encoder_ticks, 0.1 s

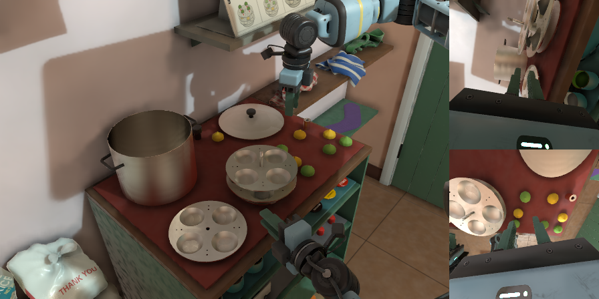R joints 112 71 -99 112 89 -84 48, 430 -379 174, 1 1 -100, -12 -99 -1, 35. L joints 28 19 -59 108 -41 -25 -29, 421 -63 73, 76 -65 -11, -10 6 -99, 16. Torso joints 468. Base. Camera 305 495 699, 28 -75 -60, -95 -32 -4
3324,2857,922,3320,3062,1093,2592,35,2366,2268,1373,3281,1580,1769,1713,16,468,0,0,2048

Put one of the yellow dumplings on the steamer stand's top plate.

3289,2870,910,3367,3011,1141,2604,47,2291,2213,1412,3290,1493,1694,1710,16,468,0,0,2048
